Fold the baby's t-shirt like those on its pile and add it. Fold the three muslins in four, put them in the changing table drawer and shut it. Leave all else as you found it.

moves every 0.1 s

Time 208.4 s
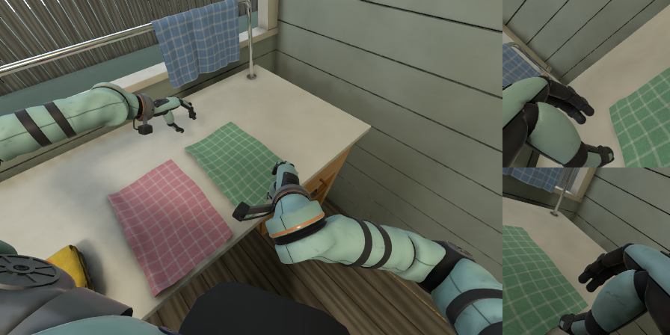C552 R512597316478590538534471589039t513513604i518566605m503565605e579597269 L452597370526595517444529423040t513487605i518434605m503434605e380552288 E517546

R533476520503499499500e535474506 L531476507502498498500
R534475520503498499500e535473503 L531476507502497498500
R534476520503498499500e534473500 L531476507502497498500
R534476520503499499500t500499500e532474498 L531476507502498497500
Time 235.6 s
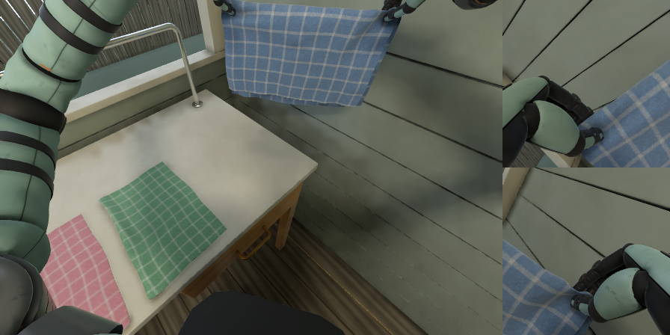C551 R559529357475581552516450585000t513536603i518548605m504549605e614542270 L491529375535585539472550418000t514466603i518453605m504453605e412545316 E515544

hold
hold
hold
hold
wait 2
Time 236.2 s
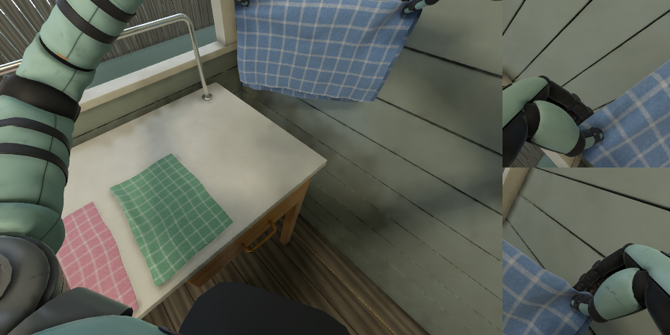C552 R565528355478581554519450584000t513536603i518548605m504549605e616542266 L498528376537585538469550419000t514466603i518453605m504453605e416545321 E517546

R498503498500501500500 L499503502500501500500
R496507498500503500500 L498507506500503501500
R493512498500505500500 L498511510500505501500
R491516497499506501500 L497516513500506501500
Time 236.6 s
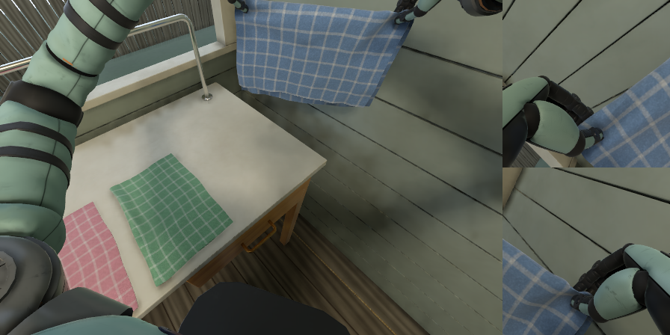C552 R564532355480581554523450583000t513536603i518548605m504549605e615543267 L497532379538585536465549420000t514466603i518453605m504453605e415547321 E517546

R489518497499507501500 L497519516501506501500
R489519497499508500500 L497519517501507501500
R488520497499508500500 L498520516500507502500
R488520497499508501500 L498520516500507502500
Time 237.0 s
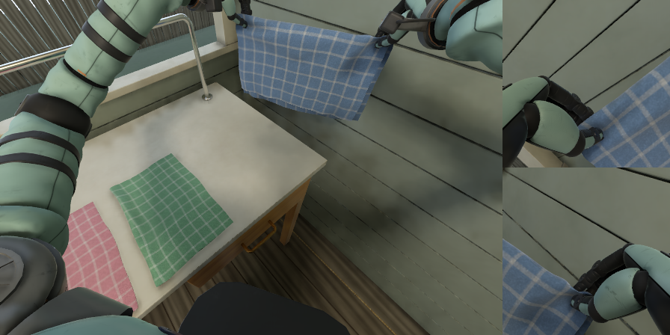C553 R558542354486582555534452580000t513536603i518548605m504549605e612547269 L496542388539586532454548425000t514466603i518453605m504454605e416553320 E517546

R488520498499508501500 L498520516500507502500
R488521498499508500500 L499520516500507502500
R488521498499508500500 L499521516501507501500
R487520498499508501500 L499521516501507501500
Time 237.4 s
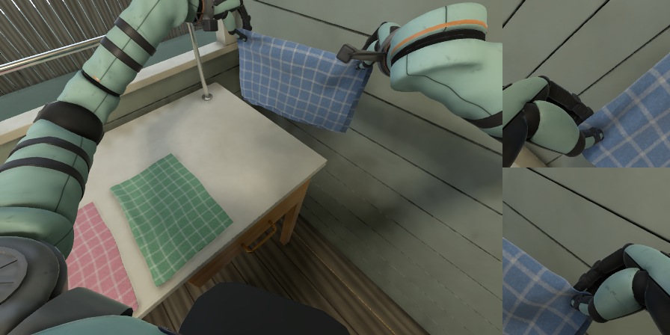C553 R553552354492583555545453576000t513536603i518548605m504549605e607552274 L496552395541587527445547431000t514466603i518453605m504454605e418558321 E517546

R486521498499508501500 L500520515500508502500
R486521498499508500500 L501520515500508502500
R487521499499508500500 L500520516501507502500
R486521499499508500500e481511510 L500520515501507502500
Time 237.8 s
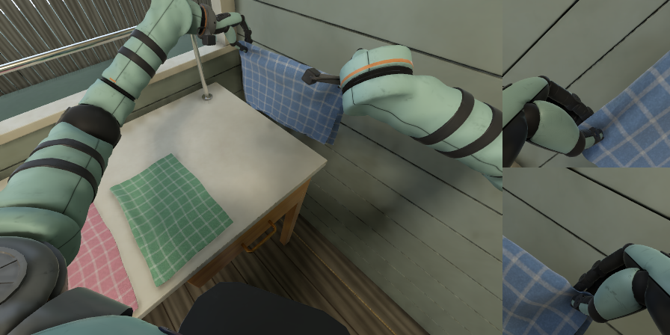C553 R547562354498584555554455571000t513536603i518548605m504549605e599558279 L496562403541588522436546438000t514466603i518453605m504454605e424561322 E517546

R486520499499507501500 L501519514500507502500
R488517499499507501500 L501517512500506502500
R490514499499506500500 L502514509501505502500
R493510499500504500500 L502509506501504501500
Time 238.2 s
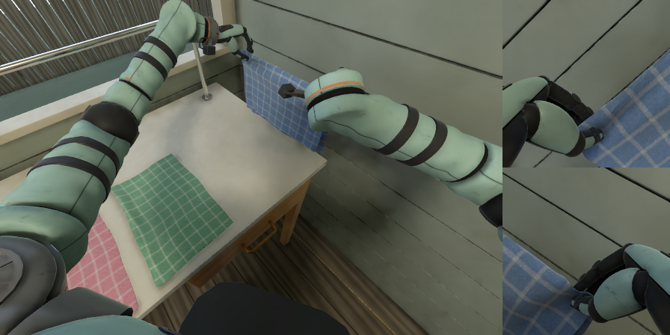C553 R542570354503584553561456566000t513536603i518548605m504549605e591563282 L496570408541589519429544445000t514466603i518453605m504454605e433562324 E517546

R496504498 L501504502
L500499499500500501500
hold
hold
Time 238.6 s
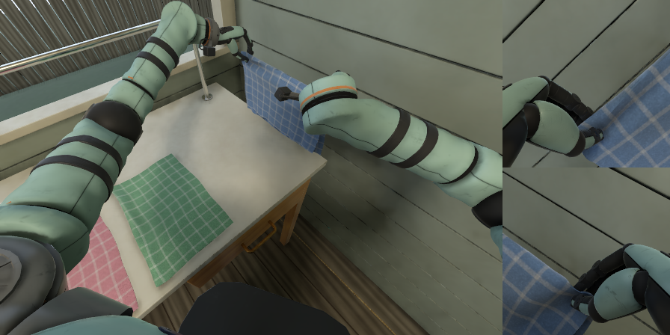C552 R541571354503584554561456565000t513536603i518548605m504549605e590564283 L496571409541589518429544445000t514466603i518453605m504454605e434561325 E517546

hold
L501498498
R501499499
R502499498 L502498497
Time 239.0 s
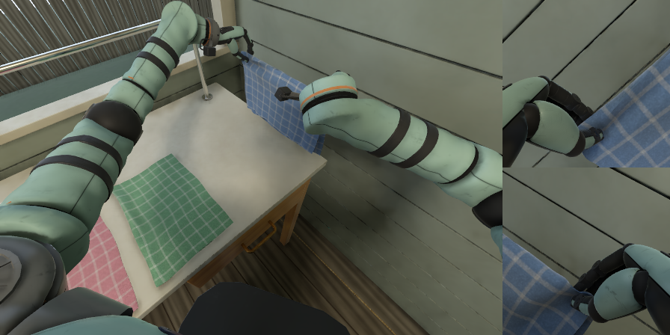C553 R541571354503584554561456565000t513536603i518548605m504549605e590564283 L496571409541589518429544445000t514466603i518453605m504454605e435561324 E517546

hold
R501498498
hold
hold
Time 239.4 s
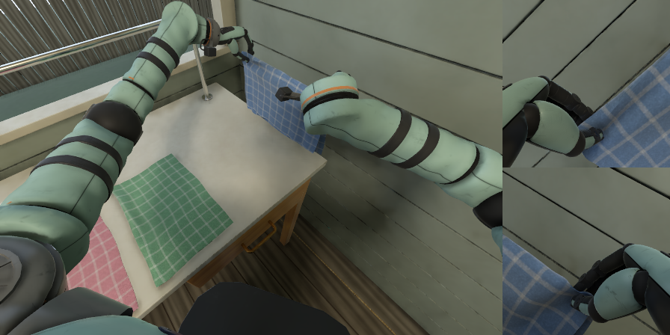C552 R542571354503584554561456565000t513536603i518548605m504549605e590564283 L496571409541589518429544445000t514466603i518453605m504454605e434561324 E517546

hold
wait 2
R499502497 L499502497
R498507496499500501500 L497506495
R496511495 L495510494499500501500
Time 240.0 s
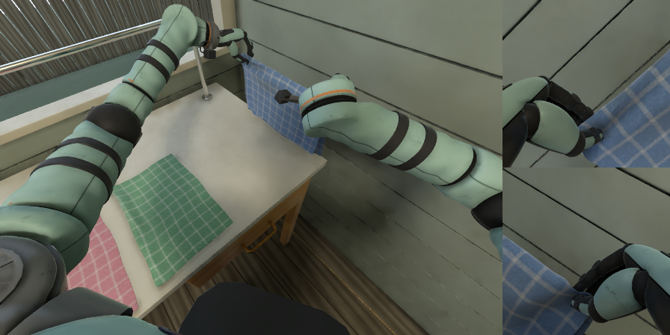C552 R541573354503585553562457566000t513536603i518548605m504549605e590566282 L496573408541589518429544445000t514466603i518453605m504454605e433563324 E517546

R493513493e497506500 L494514493
R491514491e496508500 L492514491
R490514490e494511499 L490514489
R488513488499500501500e492512499 L488512488
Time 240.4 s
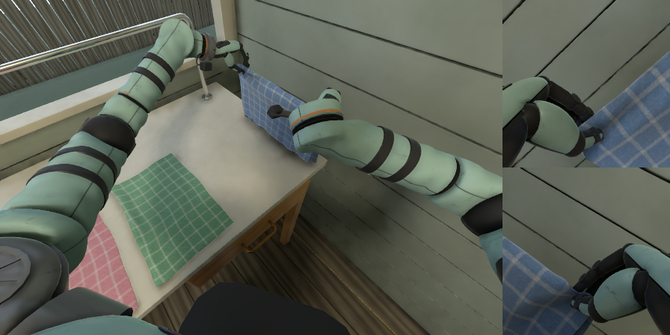C553 R537579351503585553562457566000t513536603i518548605m504549605e588570282 L492579405540590517428543445000t514466603i518453605m504454605e428568321 E517546

R487512487e490512500 L486511487
R487512487e489514499 L487511486
R486511487e487519497 L487511487
R487512487e485523494 L487512487
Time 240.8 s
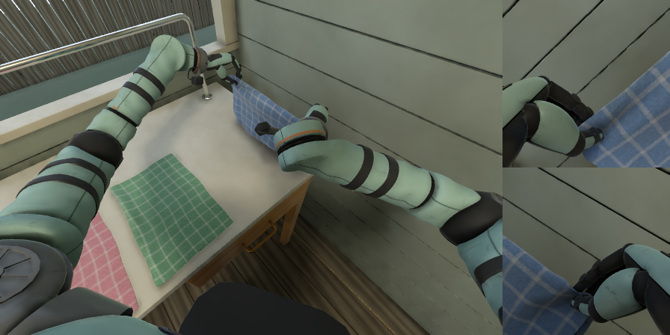C553 R531585346502585552562458566000t513536603i518548605m504549605e583577281 L486585400540590518428543445000t514466603i518453605m504454605e420573317 E517546

R488512487e484525492 L487512488500500501500
R488512487e484524491 L488511488
R488513488e484523491 L488512487499500501500
R488513488e484521490 L488512488
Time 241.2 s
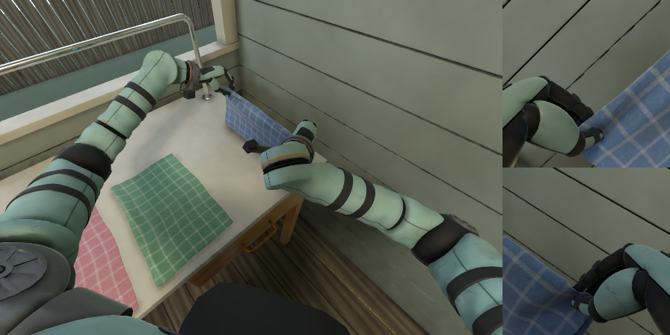C553 R526591341502585552562458566000t513536603i518548605m504549605e576589277 L481590396539590518428542445000t514466603i518453605m504454605e414577313 E517546

R488512488499500501500e486516492 L488513488
R488512488e489511494 L487512488499500501500
R487513488499500501500e490510495 L487512488
R487512488499500501500e490508495 L488512488499501501500
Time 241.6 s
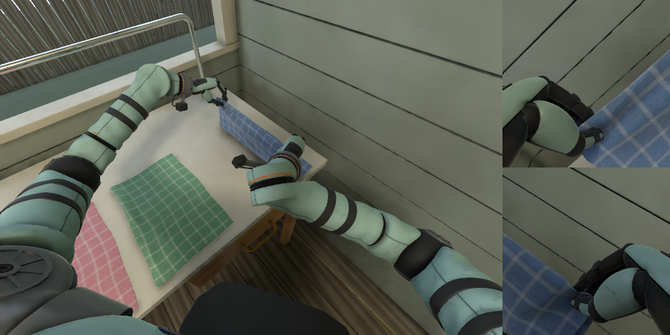C553 R520598336501586551563460567000t513536603i518548605m504549605e571595273 L474597390538591516428540444000t514466603i518453605m504454605e408580308 E517546

R488512487499500501500e490508494 L488512487499501501500
R488512487499500501500 L488512488499500502500
R488513488 L488512488
R488513488499500501500e487513490 L488512488499500501500
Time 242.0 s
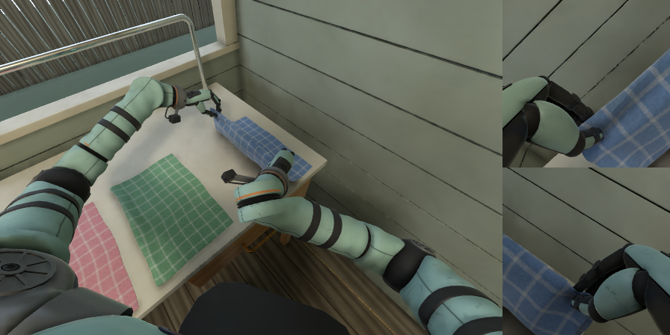C552 R514604331500587550563461567000t513536603i518548605m504549605e566599270 L469604386536592515427538444000t514466603i518453605m504454605e403583303 E517546

R487512488499500502500e486514488 L487512488499500501500
R487512488499500502500e486512489 L487511488499500501500
R488512488499500501500e487510488 L488511488499500502500
R488512488498500501500e488508490 L488512488499500502500
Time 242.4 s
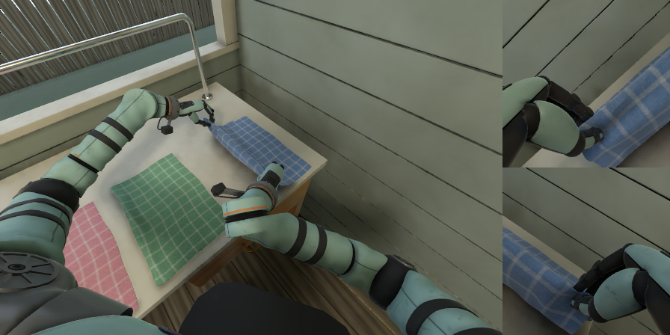C552 R508610326498588548564464568000t513536603i518548605m504549605e560606264 L463610381535593514426536443000t514466603i518453605m504454605e399585298 E517546

R488512488498500502500e492504496 L488512487498500502500
R488512488e494501500 L488512487498500502500
R487512488498500502500e495499501 L487512489499500502500
R487512488498500502500e494498501 L487512489499500502500
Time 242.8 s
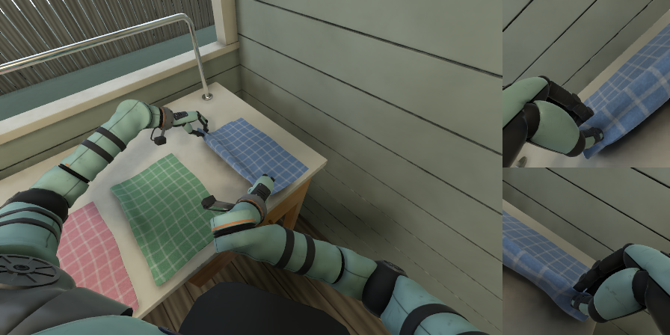C552 R503615322497588546565466568000t513536603i518548605m504549605e557607263 L458615376532594512425533442000t514466603i518453605m504454605e395586293 E517546

R488512488498500502500e495498502 L488511488498501502500
R489511488498500502500e495498503 L489510488498501502500
R490509490498500502500e495497503 L490510489498500502500
R492507492 L492507492499500502500
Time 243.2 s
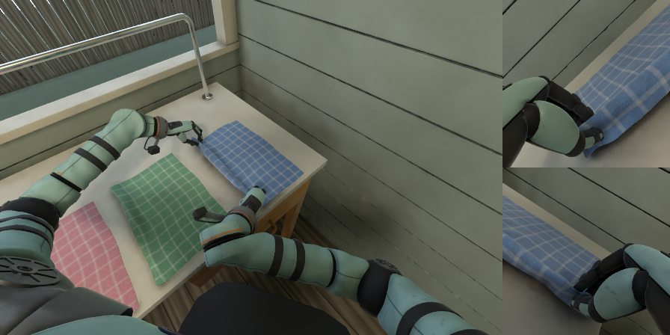C552 R497622317494590544566471569000t513536603i518548605m504549605e555606264 L452622371530595509424529442000t514466603i518453605m504454605e392587288 E517546

R494505493499500501500 L494504494499500502500
R497502496 L497502496
hold
hold
hold
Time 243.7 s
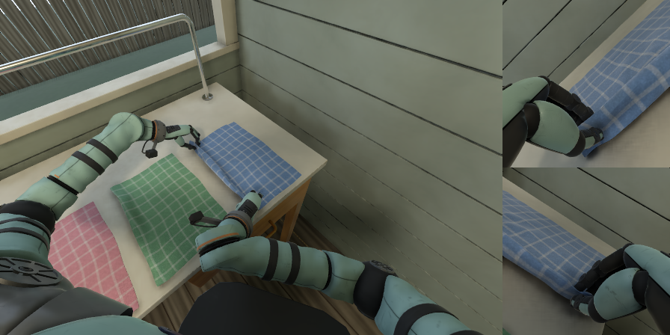C552 R495624316493590543566472570000t513536603i518548605m504549605e553607263 L450623370528596508424527441000t514466603i518453605m504454605e391587287 E517546

L500498498
Rt501511496i499491497
R500498498499499501500t501509497i499492498m500497499 Lt500492497i500507497m500504498
Rt501508497i500493497 L501498499499499501500t499500500i500500499m500499500
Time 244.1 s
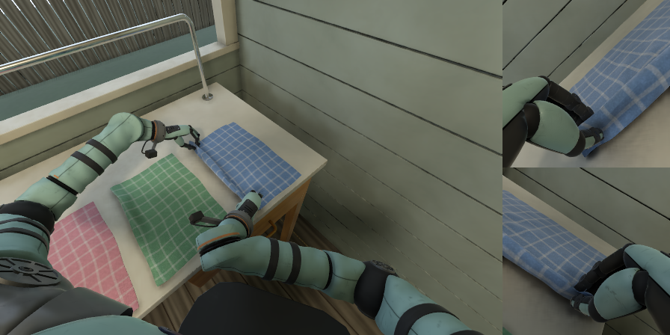C552 R495623316493590542566473570000t513536603i517548605m504549605e554607263 L450623370528596508424527441000t514466603i518453605m504454605e391587287 E517546

R501499499498499501500t501504498i500495498m500498499 L501498499499499502500t498506501i500496500m500495500
R500499498498498502500t500498500i500499499m500500499 L500498498498499503500t498507501i500496501
R499498497498497503500t500489501i500506500m500505500e505495506 L499498497498499503500t499510501i500493501m500493500
R498497497497497503500t500492502i500504501m500502501 L498497497498499503500t500505501i500497501m500497501
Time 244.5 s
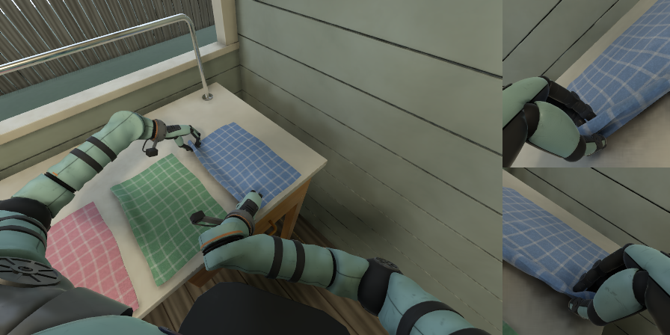C552 R494624315488592539564478573009t513530604i518551605m503552605e555606264 L449624369524597505424522439014t513474604i518447605m504447605e390585288 E517546

R497497496497496502500t500488501i500509501m500507501e505493509 L497497496498499503500t500506500i500494500m500494500
R496498495497496502500t500496500i500503500m500502500e506492510 L496498495498499503500t500502500i500498500m500498500
R493498493497495503500t500494500i500506500m500506500 L492498492498498503500t500505500i500495500m500495500
R489498489497493503500t500499500i500501500m500501500 L488497488498498502500t500502500i500498500m500498500
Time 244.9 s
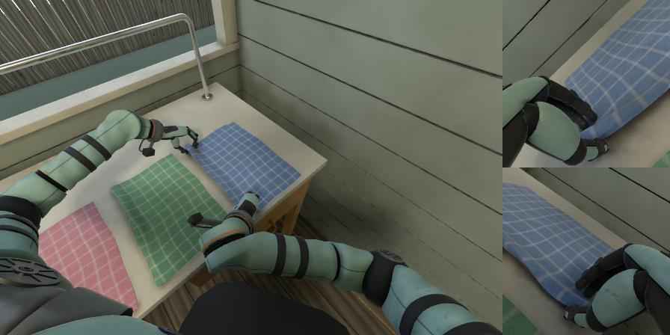C552 R491623312482593533559483579022t513522605i518557606m503557605e557603267 L446623367519598503424517437023t513478604i518443606m504443605e388582287 E517546

R485497486498491502500t500495500i500504500m500505500 L486497485498498502500t500504500i500496500m500496500
R485497485498489501500t500498500i500501500m500502500e500490510 L485497485498497502500t500502500i500498500m500499500
R492495490500491500500t500496500i500504500m500504500 L489496491499497501500t500504500i500496500m500497500
R499493495501493499500t500498500i500502500m500501500 L496493498500497500500t500502500i500498500
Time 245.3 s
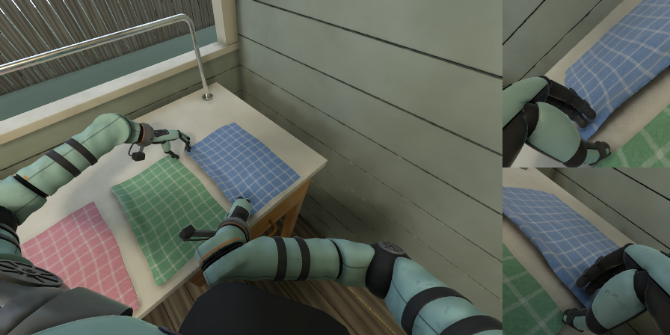C552 R486622308477593529548485586029t512519605i518560606m503560605e558601270 L440622363518598502427514433030t512482604i518439606m504440605e384578283 E517546

R504489497502494499500t500496500i500504500m500503500e507501499 L499489501501496499500t500503500i500497500m500497500
R508485498502494499500t500498500i500501500m500502500e508506494 L500485501502495499500
R511481497503495499500t500497500i500503500m500503500e508507493 L500481500503495498500t500503500i500498500m500497500
R514479497504496499500e509506493 L500478501503495497500m500498500
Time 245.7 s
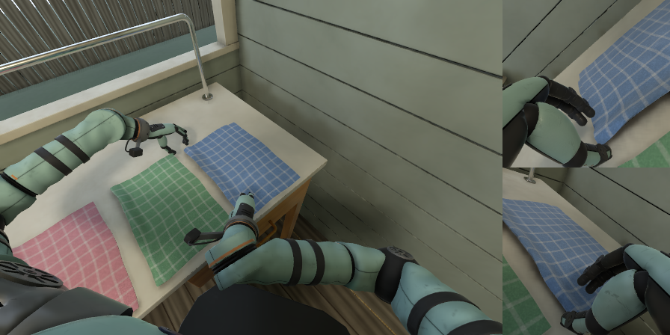C552 R490615307476592531540481589034t512516605i518563606m503563605e561602268 L440616364520598506432518429035t512484604i518437606m503437605e381575281 E517546

R516478499504497498500t500497500i500503500m500502500 L500476502503494497500t500502500i500498500m500498500
R518478501504498498500m500502500 L501476502504495497500t501502500m500498500
R517481502503499499500 L502480502504496497500
R514485501503499499500 L502484502503496497500
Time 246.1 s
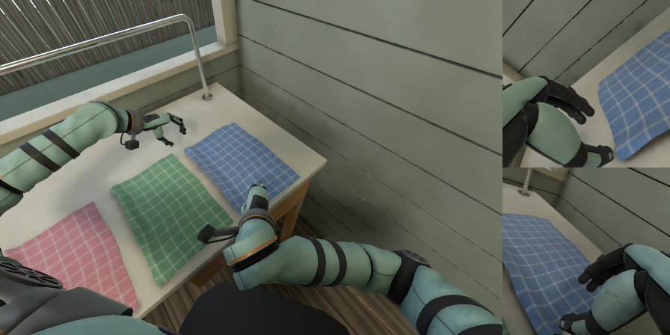C552 R496608308477591534537476590039t512514605i518565606m503565605e566603267 L440608365523597512438524425039t513486604i518435606m503435605e379572280 E517546

R508491500 L501491500t500501500
hold
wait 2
L501498499
hold
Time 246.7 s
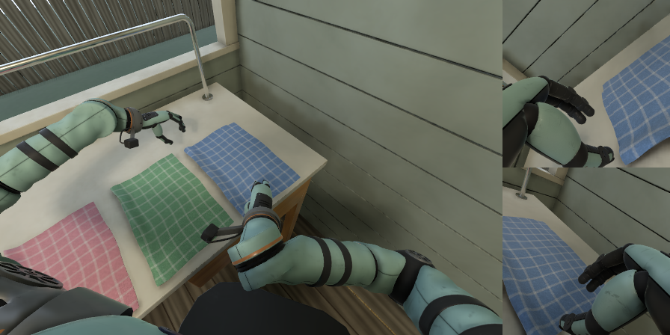C552 R498606308477591535537474589039t512514605i518565606m503565605e567603267 L440606366524596514440526424039t513487604i518435606m503434605e379571279 E517546

L501498500
hold
L500498499
hold
hold
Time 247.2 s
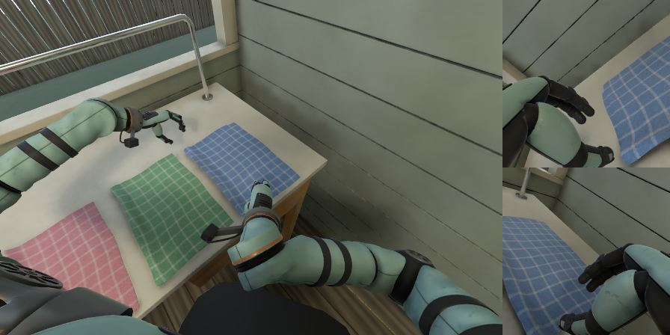C552 R498606308477591535537474589039t512514605i518565606m503565605e567603267 L440606366524596514440526424039t513487604i518435606m503434605e379571280 E517546

R510498504500500499500 L504497499
R522498509500499498500t501500500i500499500e525487508 L506496499i500499500
R533499513500498498500e539479510 L509494499
R541499516500498497500t500501500m500499500e548475507 L512493500
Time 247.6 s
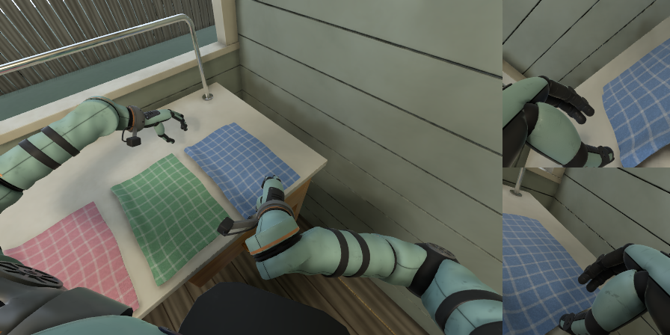C552 R506606312479591535535473590039t513514605i518565606m503565605e578598269 L443605366524596514440526424040t513487604i518435606m503434605e380571281 E517546

R547499517500497496500t500501500e552471501 L515493500
R550499516500497496500i500499500e554468495 L515493499
R551498514501497496500t500501500m500499500e552468489 L515493499
R550499512501497496500i500499500e548469483 L516492500
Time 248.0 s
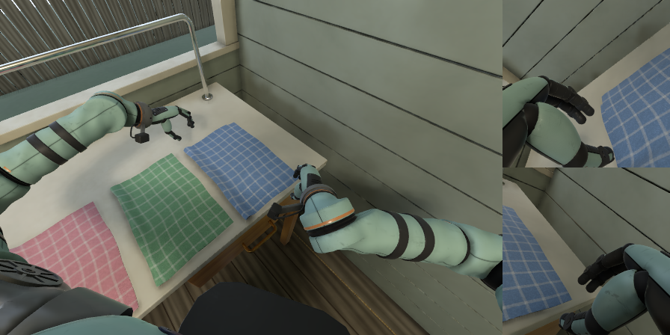C552 R525606319482592534530472591037t513514605i518564606m503564605e601585267 L448603366524596514440526424040t513487604i518434606m503434605e381570284 E517546

R548500509500496496500t500505499i500496499m500498499e543471478 L517493500
R547500506501496496500t500501500i500499500m500499500e538472475 L517493499t500501500m500499500
R546500503501497496500t500504500i500497500m500498500 L517494499
R544500500501496496500t500500501i500500501 L517494500
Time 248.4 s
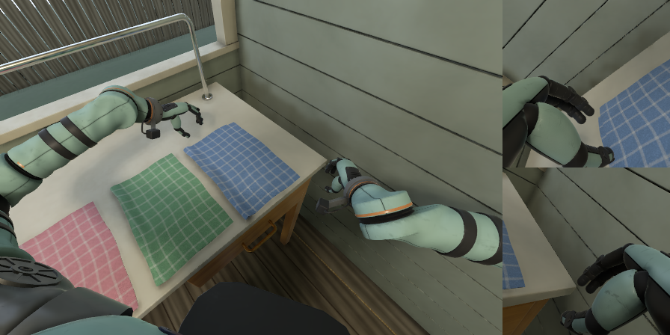C552 R548607323487593535522469592032t513517604i518562605m503563605e618572256 L456600367524596514440526424041t513487604i518434606m503434605e383571288 E517546

R542500496501496496500i500500499 L518494500
R540501493501496496500i500500499m500499500 L518494500i500499500
R537502489501496497500e519477468 L518495500
R535502486501496497500t500502499i500501500m500501500 L519495500
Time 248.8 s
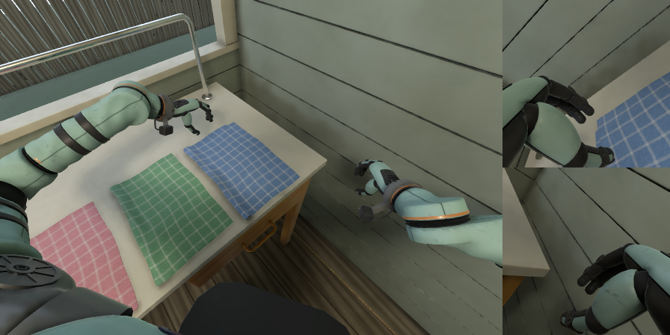C552 R566608320490593536514466593031t513517605i518561605m503561605e628563241 L463599367524596514440526424041t513488604i518434606m503433605e387572293 E517546

R534503483501496497500t500501499i500499500m500499500 L519495500500500500500
R533504481501496497500t500501499 L519495500499499501500t500501500
R533506479501496497500t500504500i500500501m500499500 L520495501497498502500
R535508477502495497500t500508499i500498500m500498500 L521496501496498502500
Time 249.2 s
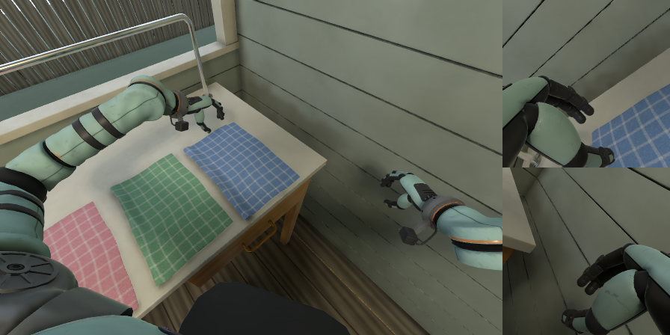C552 R581610313492593537506464593029t513519604i518560605m503560605e634554225 L472597368522597512441523423042t513488604i518434606m503433605e392573299 E517546

R536511475502495497500t500499500i500501500m500500501 L521496501495498502500
R536512473502495497500t500503499i500496499m500497499 L522496501494497503500i500499500m500499500
R536513472503495497500t500497501i500499501m500499500 L522496501493496504500
R536514471503495497500t500499501m500498500e498486472 L522496501493496504500
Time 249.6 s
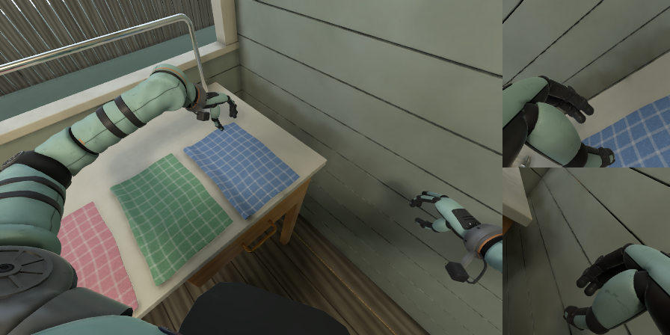C552 R595615303493592539498461592024t513522604i518559605m503559605e634547208 L480596369518598505443515419043t513488604i518433606m503433605e401572307 E517546

R534514471502495497500t500501500i500501500 L522497501493496503500
R531513472502495497500t500501500i500499500 L520497501494497503500
R524511475502496497500t499500500 L516497501495497503500
R517508481t500499500 L511498500496498502500
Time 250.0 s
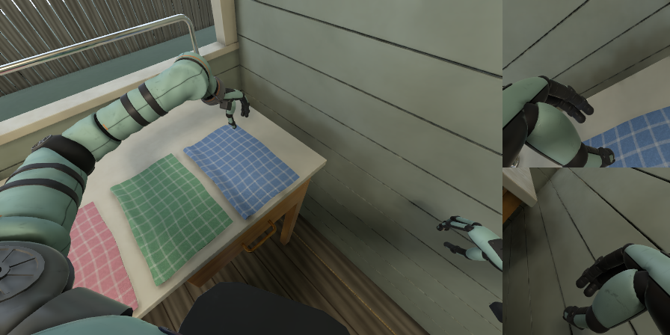C552 R610622290494591542489458590023t513522604i518558606m503558605e632543199 L490596369512599495448502415043t513488604i518433606m503433605e410570315 E517546

R509503490501499499500 L505498500498499501500
hold
R499499499
L498499499
